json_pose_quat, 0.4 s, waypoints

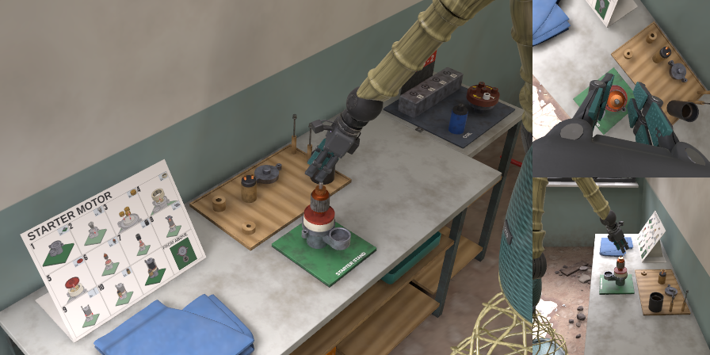R 634 -233 276, 44 -6 -89, -13 -99 0, 35. Camera 689 1177 1358, 4 -78 -62, -100 -5 0
{"arm": {"position": [0.634, -0.233, 0.276], "rotation": [0.015, 0.971, -0.061, 0.230], "gripper": 0.035}}

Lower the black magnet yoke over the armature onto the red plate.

{"arm": {"position": [0.633, -0.236, 0.286], "rotation": [0.016, 0.971, -0.062, 0.229]}}
